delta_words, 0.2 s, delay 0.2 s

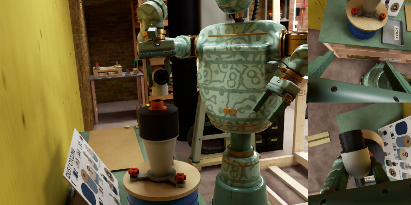R 7 155 900, 5 98 -20, -99 1 -16, 45. L 336 283 914, -60 80 -4, -6 1 100, 110. Base. Camera 1436, -1 24 97, 100 6 0

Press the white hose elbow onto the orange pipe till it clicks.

R left 10 away 9 cw 1 close 10 L away 1
